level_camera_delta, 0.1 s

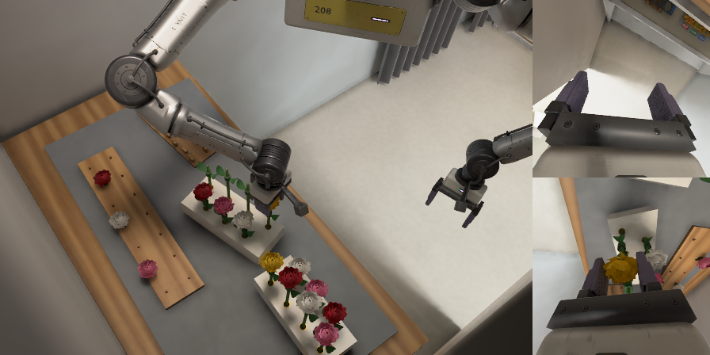R 31 1099 632, 0 100 1, -60 1 -80, 45. L 494 1174 655, -21 94 -27, -79 0 61, 94. Base. Camera 2131, 2 84 54, 100 -2 0

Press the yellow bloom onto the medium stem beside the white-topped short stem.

R500509502500500500493 L500500500 B500500500
